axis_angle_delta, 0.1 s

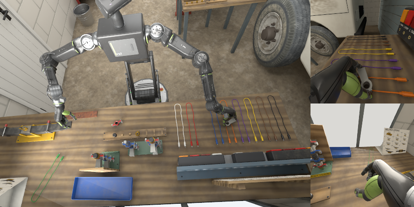R 516 -381 208, 26 36 -90, 82 -58 1, 27, tips 15 17 124, 15 76 125, 6 44 74, -10 40 66, -21 39 60. L 543 656 31, 47 21 -86, 40 -92 0, 54, tips 15 1 125, 15 -92 127, 6 -43 74, -10 -40 66, -22 -39 59. Base. Camera 871 242 1167, -41 -7 -91, 6 99 -11

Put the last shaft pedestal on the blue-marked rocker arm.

right position: 0.0 0.0 0.0; gripper: 2.8; thumb: 0.0 0.0 0.0; index: 0.0 0.0 0.0; middle: 0.0 0.0 0.1; ring: 0.0 0.0 0.0; little: 0.1 0.0 0.0
left position: 0.0 0.0 -0.7; rotation: 0.36 -0.91 -0.22 0.1; gripper: 5.5; thumb: 0.0 0.0 -0.1; index: 0.0 -1.0 -0.3; middle: 0.0 0.0 0.0; ring: 0.0 0.0 0.1; little: 0.0 0.0 0.0
base: 0.0 0.0 0.0
